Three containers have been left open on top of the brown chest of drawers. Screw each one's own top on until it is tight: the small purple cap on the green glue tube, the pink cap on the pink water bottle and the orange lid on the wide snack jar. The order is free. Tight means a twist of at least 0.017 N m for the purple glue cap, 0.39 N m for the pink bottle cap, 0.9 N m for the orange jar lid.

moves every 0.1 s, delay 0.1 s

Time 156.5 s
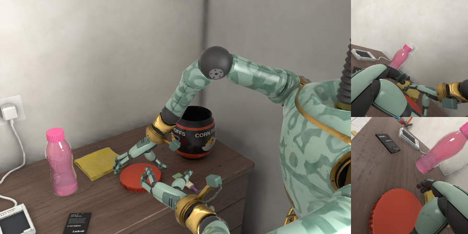C527 R477643437504600501401504490081t513469589i518610590m503611591e525556421 L497616401504509600600500496080t513511603i517413605m503410605e524585312

hold
hold
R501501500
R501507500
R502513500
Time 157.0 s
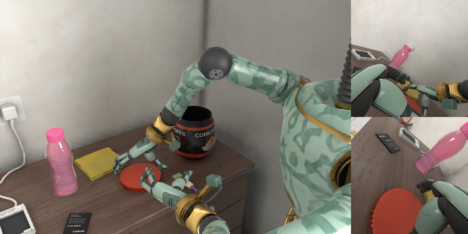C527 R477644437504600501401504490081t513469589i518610590m503611591e524556421 L497616401504509600600500496080t513511603i517413605m503410605e524585313

R502515500499501501500
R501515500
R501509500
hold
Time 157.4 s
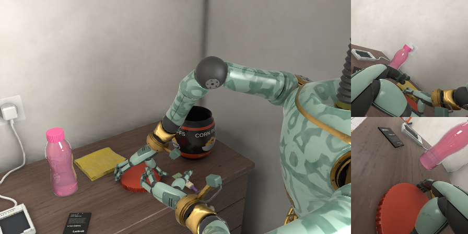C527 R477650437504600500401504491081t513469589i518610590m503611591e522561421 L497616401504509600600500496080t513511603i517413605m503410605e524585313

hold
Rt496503504m500497504
Rt497509508
Rt497514510m500492504
Rt495505504m499491504
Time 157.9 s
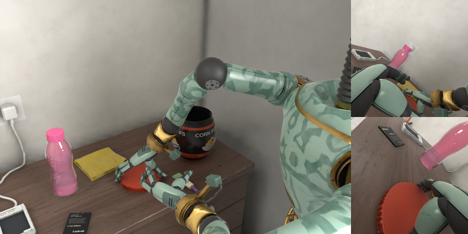C527 R477650437504600500400504491081t510473594i518610590m503609594e522562421 L497616401504509600600500496080t513511603i517413605m503410605e524585313

Rt494502501m498491504
Rt495510505m498491504
Rt495514506m498490503
Rt497513506
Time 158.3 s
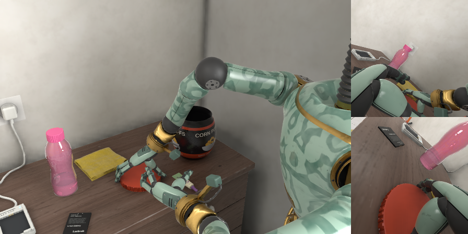C527 R476650437504600500400504491081t505475595i518610590m501607595e522562421 L497616401504509600600500496080t513511603i517413605m503410605e524585313

Rt499519509m500490504
Rt501519509
R501501500
Rt500516506m500488504
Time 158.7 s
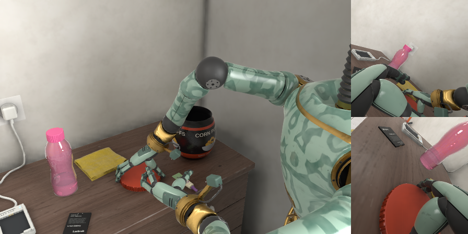C527 R477650437504600500400504491081t504479597i518610590m500608594e522562421 L497616401504509600600501496080t513511603i517413605m503410605e524585313

R500500500
R500495499500499501500
R500487499500498501500
R501476499500493500500
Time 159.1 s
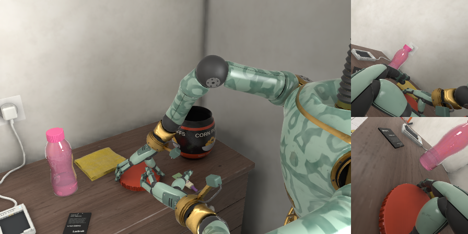C527 R477648437504600500401504490081t505480598i518610590m500609594e523561421 L497616401504509600600500496080t513511603i517413605m503410605e524585313

R502466500500488500500
R502456500500484501500e512474508
R502450500500481500500
R504448502500478499500
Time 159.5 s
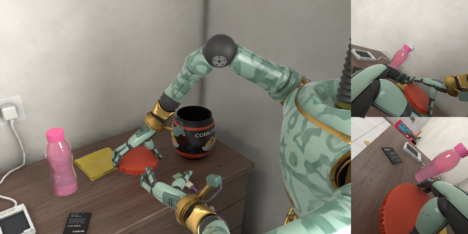C527 R476629437503600501406503467081t505481598i518610590m500609594e529547424 L497616401504509600600500495080t513511603i517413605m503410605e524585312

R508450506500476500500
R517458514500475499500
R526467522501474499500
R533481529501475500500
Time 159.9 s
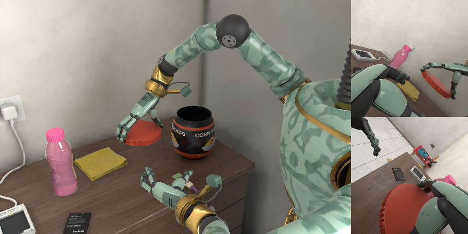C527 R481611441503600502422504438081t505481598i518610590m500609594e534540428 L497616401504509600600500495080t513511603i517413605m503410605e524585312

R538493534500476500500
R540500536500477499500
R540503536501478499500
R540504536501479500500
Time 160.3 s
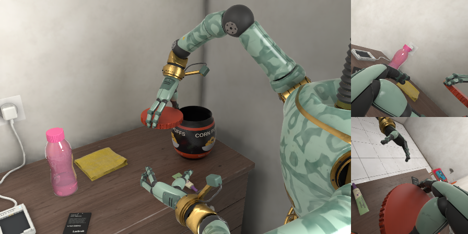C527 R497608456502600503448504414081t505481598i518610590m500609594e538537441 L497616402504509599600500495080t513511603i517413605m503410605e524585313

R540503535501480500500
R536503531501481499500
R531503527501483499500e506508523
R522503520501488500500
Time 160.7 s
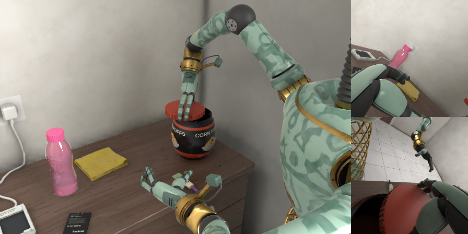C527 R514609471501600504475504403081t505481598i518610590m500609594e542539452 L497616402504509599600501495080t513511603i517413605m503410605e524585312

R514502512501493500500
R507501505
R503500500500499500500
R501500499500499500500
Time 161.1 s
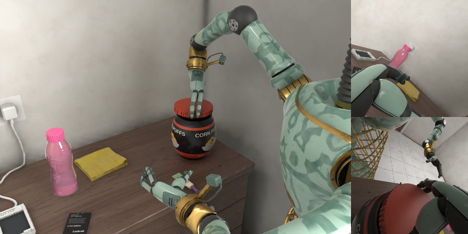C527 R519610476501600505485505401081t505481598i518610590m500609594e544540457 L497616402504509599600500496080t513511603i517413605m503410605e524585312

hold
R501500499
hold
R502502499501500499500
R502504499502500499500
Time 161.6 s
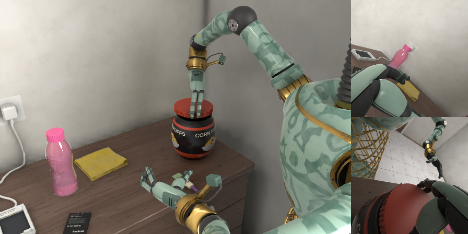C527 R519610476501600505485505401081t505481598i518610590m500609594e544540457 L497616402504509599600500496080t513511603i517413605m503410605e524585312

R502505499503500499500
R502505499502500499500
R502505499
R501505499
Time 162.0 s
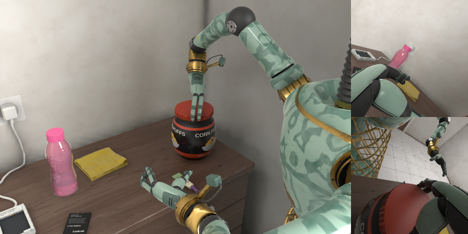C527 R519612476503600508486508401081t505481598i518610590m500609594e543541457 L497616401504509599600500496080t513511603i517413605m503410605e524585312

R501505499
R501505499
R501505499
R501505499
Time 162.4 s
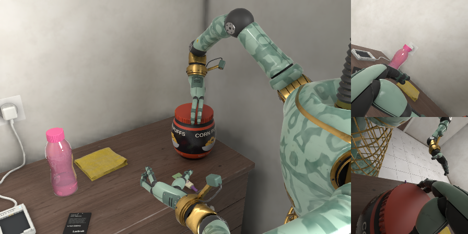C527 R519615476503600508485508401081t505481598i518610590m500609594e542542457 L497616402504509599600500496080t513511603i517413605m503410605e524585312

R501505499
R501504499
R501499499
hold
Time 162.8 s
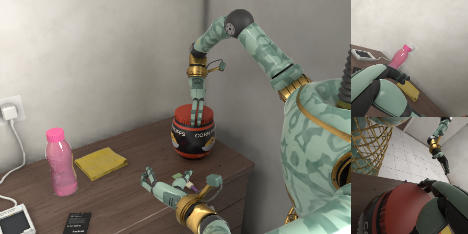C527 R519616476503600507485508401081t505480598i518610589m500609593e542542458 L497616401504509600600501496080t513511603i517413605m503410605e524585312

hold
R501500499
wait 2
R501504499
R501507499500501500500
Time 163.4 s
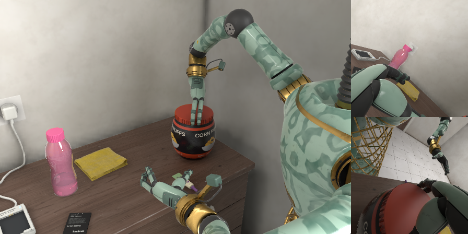C527 R519616476503600508485508401081t505481598i518610589m500609593e542542457 L497616401504509599600500496080t513511603i517413605m503410605e524585312

R501506499500504500500
R501505498500507499500
R500505498501512499500
R500505498501518499500
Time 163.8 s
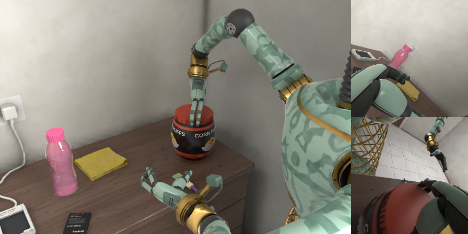C527 R519616476503600507478508403081t503479597i518610589m501609593e542542458 L497616401504509600600501496080t513511603i517413605m503410605e524585313

R501505497500524499500
R501505497500529499500
R500505497500534499500
R499505496500538499500e507489489
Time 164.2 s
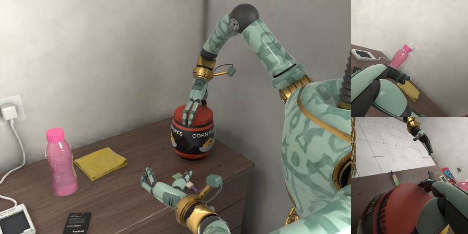C527 R519616474506600505443508418081t503479597i518610589m501610593e544539455 L497616401504509600600501496080t513511603i517413605m503410605e524585313

R498505496500541500500e507488487
R497505497500541500500e503490484
R497505498500541499500e501492482
R497505498499541499500
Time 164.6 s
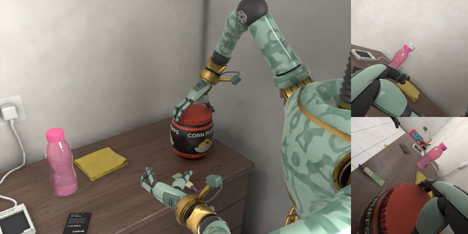C527 R518616472507600502407508465081t503479597i518610589m501610593e547533449 L497616401504509600600501496080t513511603i517413605m503410605e524585313

R497505498499541499500
R497505499499541499500
R497505500499541500500
R497505501499541500500
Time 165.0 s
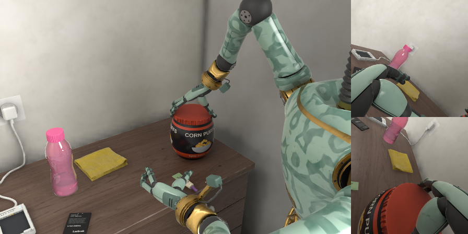C527 R515616471507600497404508525081t502480597i518610589m501610593e546531438 L497616401504509600600500496080t513511603i517413605m503410605e524585313

R497505502499541500500
R497505502499540500500
R497505503499540500500
R496505504499541500500
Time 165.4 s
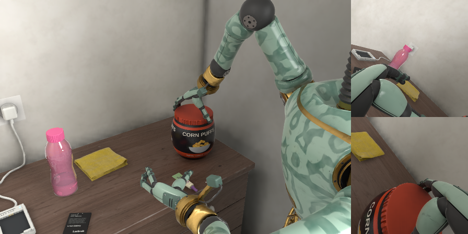C527 R514617471504600493435508576081t502480597i518610589m501610593e545531428 L497616401504509600600501496080t513511603i517413605m503410605e524585313

R496505505499541501500
R497505506499541501500
R498505505499541500500
R499505505499541500500
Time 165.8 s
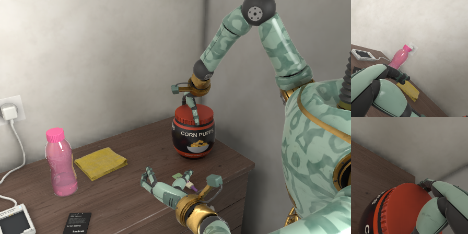C527 R512617473499600492490508599081t503480597i518610589m501610593e547530434 L497616401504509600600501496080t513511603i517413605m503410605e524585313

R500505505500541500500
R501505505500540501500e482515507
R502505505499536501500
R502505505499532501500
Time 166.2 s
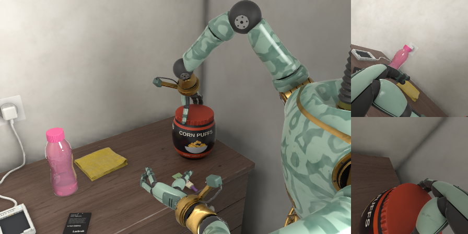C527 R511617475494600494548508587081t502480597i518610589m501610593e541534437 L497616401504509600600500496080t513511603i517413605m503410605e524585313

R502505504500527500500
R502505503500521500500
R502505502500515501500
R502505501500510501500
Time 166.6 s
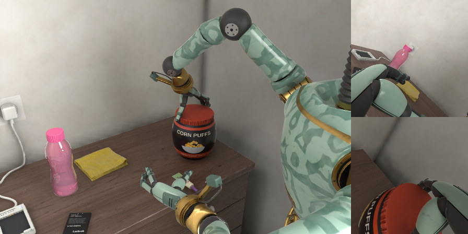C527 R512617477493600496576508565081t503480597i518610589m501610593e536539439 L497616401504509600600500496080t513511603i517413605m503410605e524585313

R501502501500506500500
R501499501
hold
R501501500500500501500
